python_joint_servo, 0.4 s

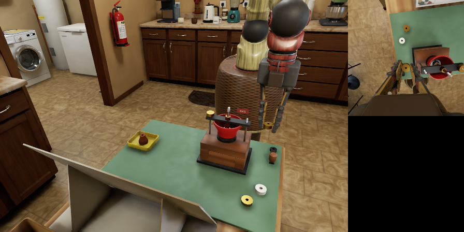R joints -10 21 25 78 0 56 16, 664 110 1042, 0 0 -100, -12 -99 0, 23. Torso joints 254. Camera 1267 78 1399, -79 -35 -51, -38 93 -5
arm.servo_j([-0.168, 0.365, 0.444, 1.354, 0.005, 0.970, 0.283])
arm.gripper.move(0.023)
torso.move(0.254)

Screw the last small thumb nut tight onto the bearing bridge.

arm.servo_j([-0.095, 0.271, 0.459, 1.440, 0.007, 0.968, -0.065])
arm.gripper.move(0.014)
